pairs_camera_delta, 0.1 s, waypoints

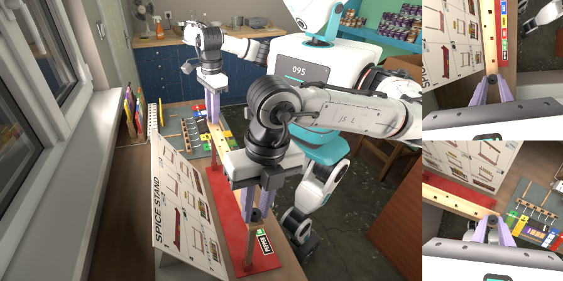R 6 -80 785, 3 80 60, -45 -53 72, 28. L 92 152 468, 2 80 60, 96 -19 22, 28. Base. Camera 664, -3 -80 -60

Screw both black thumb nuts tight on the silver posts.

R: position x=+0 y=-1 z=+0 rotation rx=+0.9 ry=+22.4 rz=+16.8 grip=-28 | L: position x=+0 y=+0 z=+0 rotation rx=+0.7 ry=+22.6 rz=+16.6 grip=-28 | base forward=-1 left=+0 turn_left=+0.0
